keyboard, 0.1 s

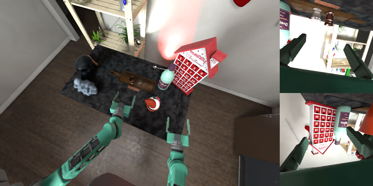R 241 620 54, 23 18 96, -92 35 15, 104. L -92 600 215, 20 35 92, -97 -8 24, 104. Base. Head 23 69. Camera 1668, 0 93 36, 100 0 0

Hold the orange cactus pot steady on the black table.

R> s1 q1 l3 L> r2 s1 i1 e2 j2
